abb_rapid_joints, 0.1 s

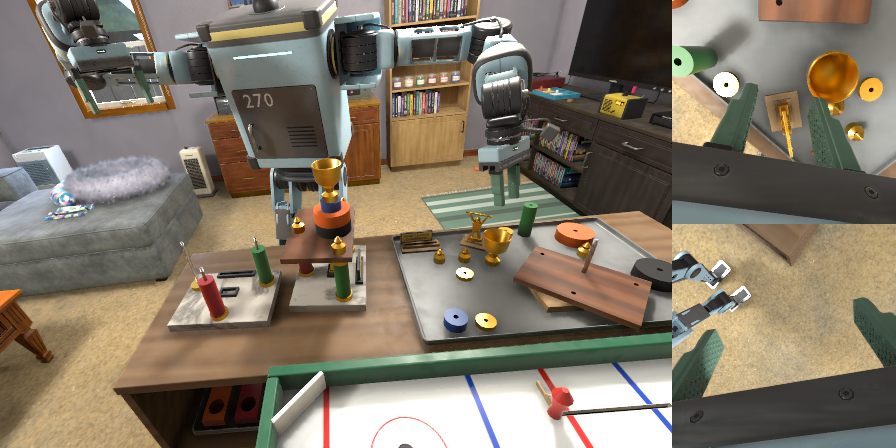R joints 110 66 -67 123 110 -98 0, 362 -266 1200, 13 23 -97, 88 -47 1, 110. L joints 101 101 -104 108 73 -67 -121, 318 612 947, 16 17 -97, 73 -68 0, 44. Torso joints 497. Base. Camera 1020 423 1301, -82 -25 -52, -23 97 -10
T_ROB_R: MoveAbsJ [109.9,66.3,-66.7,123.4,109.8,-97.9,-0.4], vmax, fine, tool0;
T_ROB_R: g_MoveTo 110.0;
T_ROB_L: MoveAbsJ [100.6,100.9,-104.1,107.7,73.3,-67.1,-121.4], vmax, fine, tool0;
T_ROB_L: g_MoveTo 43.7;
Set_torso [497.0];
Set_base [0.0,0.0,0.0];

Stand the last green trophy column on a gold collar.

T_ROB_R: MoveAbsJ [109.1,66.2,-67.3,123.2,109.3,-97.5,-0.8], vmax, fine, tool0;
T_ROB_L: MoveAbsJ [102.8,105.0,-109.7,103.3,75.0,-62.8,-130.6], vmax, fine, tool0;
Set_torso [500.2];
